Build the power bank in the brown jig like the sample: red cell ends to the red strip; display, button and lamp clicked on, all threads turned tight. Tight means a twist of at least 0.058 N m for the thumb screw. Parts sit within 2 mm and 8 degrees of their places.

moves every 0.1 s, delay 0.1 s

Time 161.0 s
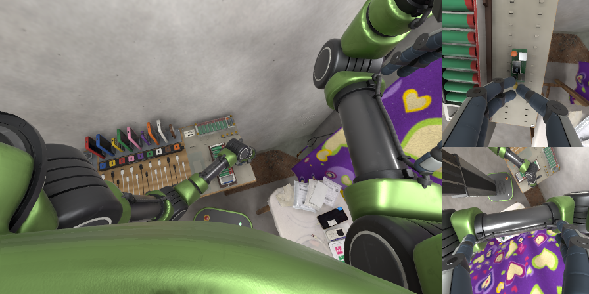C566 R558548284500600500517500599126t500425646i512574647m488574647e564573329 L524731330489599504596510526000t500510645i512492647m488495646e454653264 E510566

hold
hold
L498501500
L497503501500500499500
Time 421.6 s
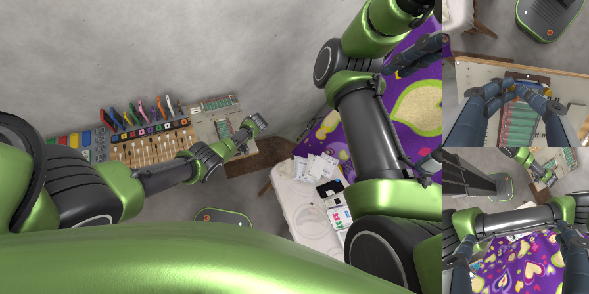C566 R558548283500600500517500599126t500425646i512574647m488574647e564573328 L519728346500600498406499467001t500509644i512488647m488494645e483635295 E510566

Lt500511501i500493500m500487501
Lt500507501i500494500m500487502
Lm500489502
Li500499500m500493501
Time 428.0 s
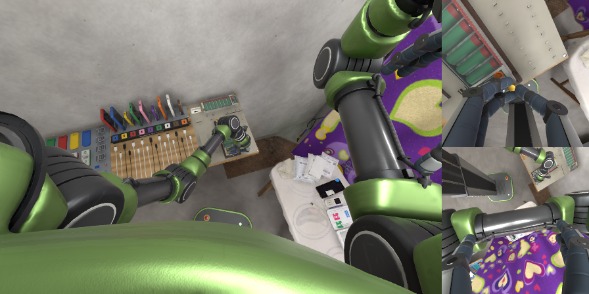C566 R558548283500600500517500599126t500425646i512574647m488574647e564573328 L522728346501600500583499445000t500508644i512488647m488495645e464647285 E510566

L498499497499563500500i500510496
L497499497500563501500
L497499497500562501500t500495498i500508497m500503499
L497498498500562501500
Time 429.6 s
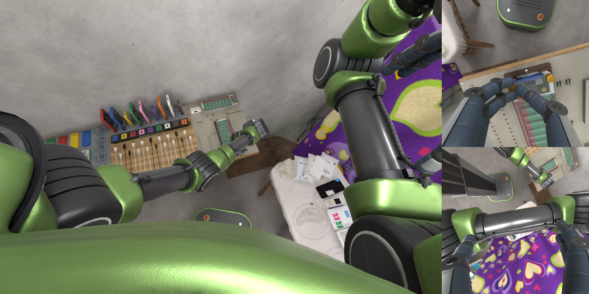C566 R558548283500600500517500599126t500425646i512574647m488574647e564573328 L520728347500600499402500518000t500508644i512490646m488498645e479641288 E510566

hold
L500500498
hold
hold
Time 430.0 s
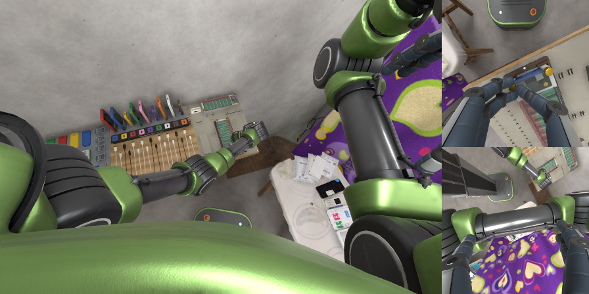C566 R558548283500600500517500599126t500425646i512574647m488574647e564573328 L520728347500600499404500527000t500508644i512490646m488498645e479642286 E510566

L500499499500500500500
hold
hold
hold
L500500498
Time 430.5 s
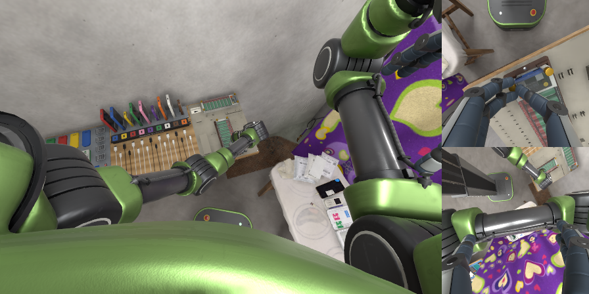C566 R558548283500600500517500599126t500425646i512574647m488574647e564573328 L520728347500600498404501527000t500508644i512490646m488498645e479641287 E510566

L500500498502498500500t500496498i500505498m500499500
L499497497502489501500t500501500i500500499m500493501
L499494497502478501500t500507501i500496500m500488502
L499492496501463501500t500508501i500495500m500487502
L499491496501450501500i500495501m500487503
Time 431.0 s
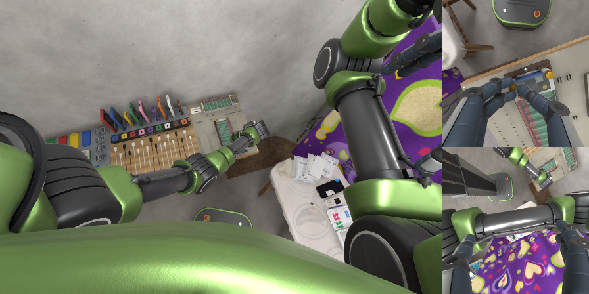C566 R558548283500600500517500599126t500425646i512574647m488574647e564573328 L520727346500600499400500499011t500515645i512486646m488488646e480640289 E510566

L498493496500441501500m500490502
L499495497500436501500i500499500m500497500
L499497498499435501500m500501500
L500498498499434501500
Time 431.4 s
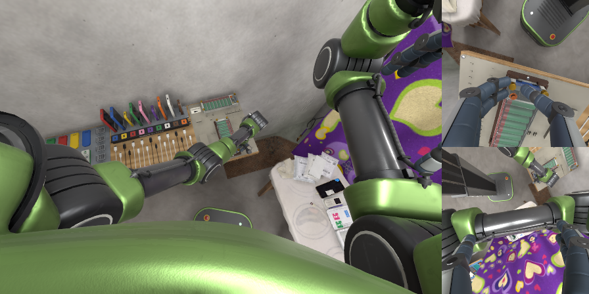C566 R558548283500600500517500599126t500425646i512574647m488574647e564573329 L520726346500600500421499439016t500517645i512485647m488483647e482635297 E510566

L500499497499434500500
L501499497500433500500
L501499497500433500500
L502498498500433500500
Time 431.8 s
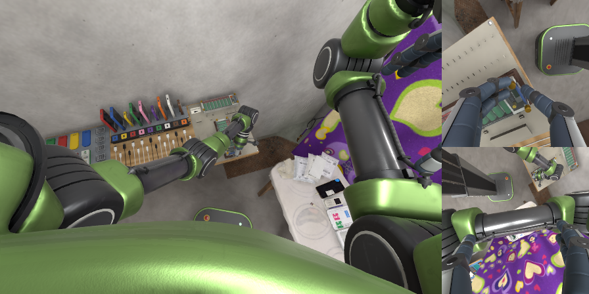C566 R558548283500600500517500599126t500425646i512574647m488574647e564573328 L521726345499600499487499401016t500517645i512485646m488484647e476637298 E510566

L502498498499433499500
L501499499499434499500
L501499500500434499500
L501499501500434499500
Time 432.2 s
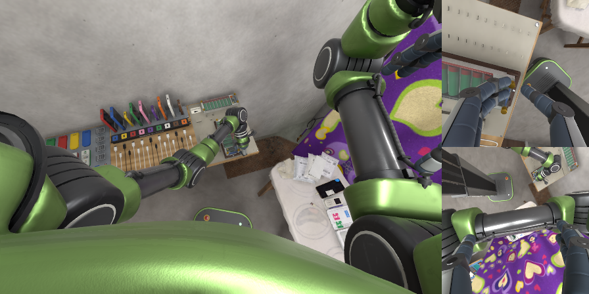C566 R558548283500600500517500599126t500425646i512574647m488574647e564573328 L522725346500600499560499420016t500517645i512485646m488484647e467644290 E510566

L501499501500433499500
L501499501500433499500
L501499501501433499500
L501499501501434499500
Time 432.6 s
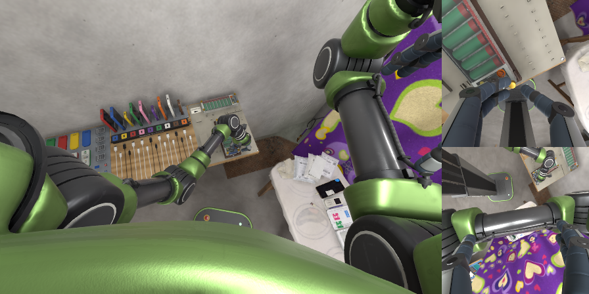C566 R558548283500600500517500599126t500425646i512574647m488574647e564573328 L522725347501600499599499487016t500517645i512485646m488484647e460650278 E510566

L500501501501436499500
L499503501501441500500
L499505501500451500500
L498506500500463501500
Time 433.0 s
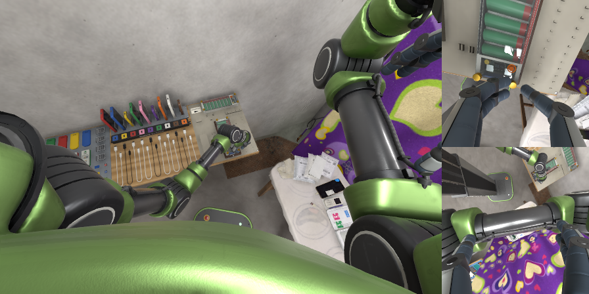C566 R558548284500600500517500599126t500425646i512574647m488574647e564573329 L522726348500600500584500554016t500517645i512485646m488484647e456652270 E510566

L499504499500477501500
hold
hold
hold
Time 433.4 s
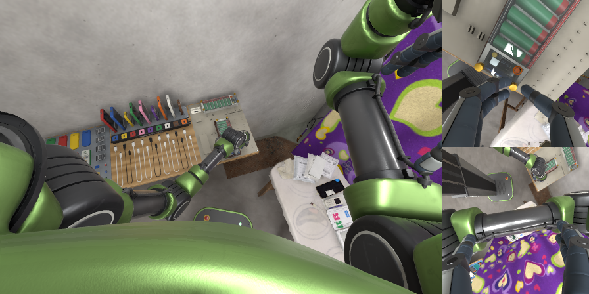C566 R558548284500600500517500599126t500425646i512574647m488574647e564573328 L522728347500600500572500570016t500517645i512485646m488484647e457652269 E510566

hold
L499501499t500496500i500504500m500505500
L498502500500500499500t500495500i500505500m500506500
L499502500t500495500m500506499
Lt500495500i500505500m500506499
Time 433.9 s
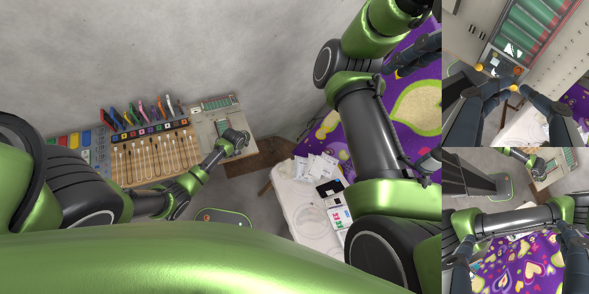C566 R558548284500600500517500599126t500425646i512574647m488574647e564573329 L522728348500600500572500570008t500513645i512488647m488488647e456652269 E510566

L501500500500504500500t500495500i500505500m500506500
L502499500501508500500t500500499i500505500m500501500
L502499500501516499500t500497499i500502499m500502499
L502499499501523498500t500494497i500504497m500504497
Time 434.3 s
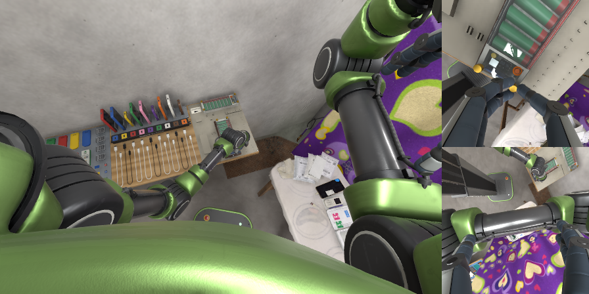C566 R558548284500600500517500599126t500425646i512574647m488574647e564573329 L522728348500600500575500566004t500511645i512490647m488491647e457652270 E510566

L502499499501525498500t500492497i500507497m500506497
L502499499500523499500t500494497i500506497m500505498
L502498499500520499500t500496499m500503499
L502498499500519499500t500496498i500507497
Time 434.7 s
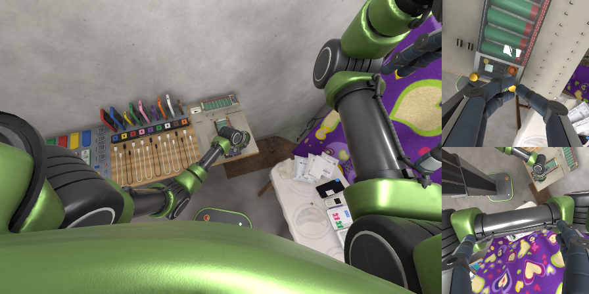C566 R558548284500600500517500599126t500425646i512574647m488574647e564573328 L522728347501600501590499543001t500509644i512489647m488492646e457652271 E510566

L502498499500518499500t500495498i500508497m500505498
L501498499500520500500i500509497m500506498
L501498498500532500500t500494497i500508497
L500498497500546500500
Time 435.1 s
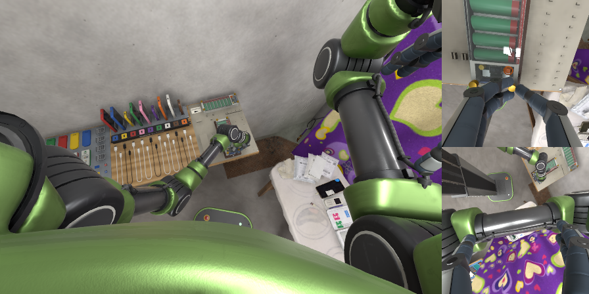C566 R558548284500600500517500599126t500425646i512574647m488574647e564573329 L523728347502600500598498521001t500508644i512489647m488492646e458651274 E510566

L500499496500557500500
L499499496500561500500
L499498496500562500500
L498498496499562500500
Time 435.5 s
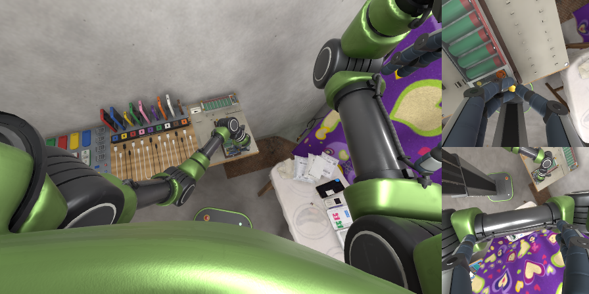C566 R558548283500600500517500599126t500425646i512574647m488574647e564573328 L522728346501600500591499459000t500508644i512489647m488492646e463647284 E510566

L498498496499562500500
L497498496499563500500
L497498497499563501500
L497498497499563501500
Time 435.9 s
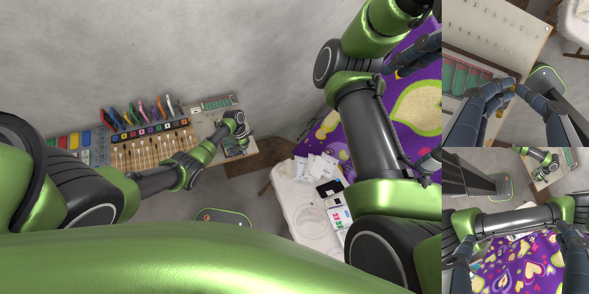C566 R558548283500600500517500599126t500425646i512574647m488574647e564573328 L521728346501600500540499409000t500508644i512489647m488493646e471641295 E510566

L497499498499562501500
L496499498500562501500
L496499499500562501500
L497499499500563501500
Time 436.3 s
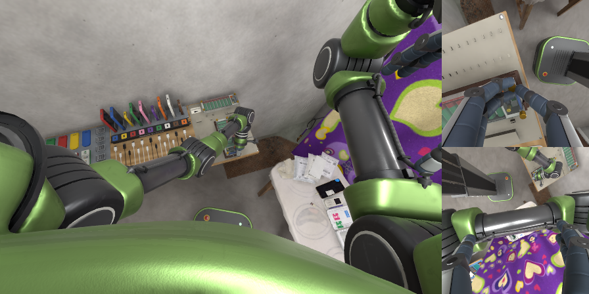C566 R558548283500600500517500599126t500425646i512574647m488574647e564573328 L521728346501600499470499405000t500508644i512490646m488493646e480634300 E510566

L497498500500563501500
L497498500500563501500
L497498500501562501500
L498499501501561501500
